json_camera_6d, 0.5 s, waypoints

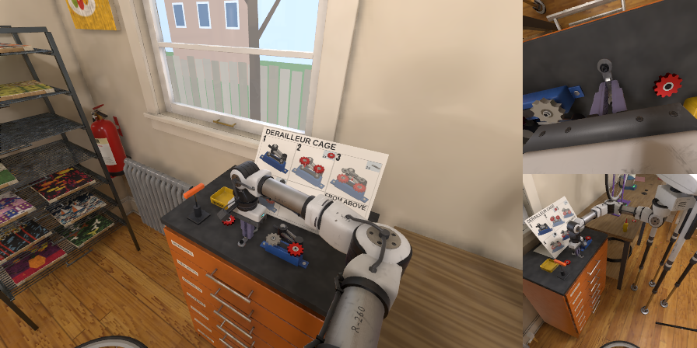R -43 190 770, 0 84 55, -85 -29 44, 9. Base. Head -8 33. Camera 597, 0 -84 -55
{"arm": {"position": [-0.043, 0.190, 0.770], "rotation": [-0.534, 0.461, -0.709, -0.846, -0.295, 0.445], "gripper": 0.009}, "base": [0.000, 0.000, 0.000], "head": [-0.138, 0.577]}

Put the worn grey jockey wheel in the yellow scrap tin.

{"arm": {"position": [-0.043, 0.187, 0.768], "rotation": [-0.534, 0.462, -0.708, -0.845, -0.295, 0.445], "gripper": 0.026}, "base": [0.000, 0.000, 0.000], "head": [-0.138, 0.578]}
